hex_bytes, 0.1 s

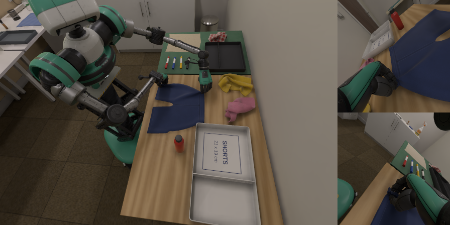R -146 861 827, 0 100 2, 11 -2 99, 3, tips 16 41 121, 21 59 124, 4 60 124, -12 58 122, -28 60 110. L 130 842 741, -1 100 -5, -5 5 100, 0, tips 16 -48 121, 16 -61 126, 4 -54 124, -12 -50 122, -27 -53 109. Base. Camera 876, -8 82 57, 99 10 0

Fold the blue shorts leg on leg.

800800800800800800FFF8008008007F67EB7F88008008008007EB8017FF7F3800800800800800800800FFF800800800800800800800800800800800800800800800800800800
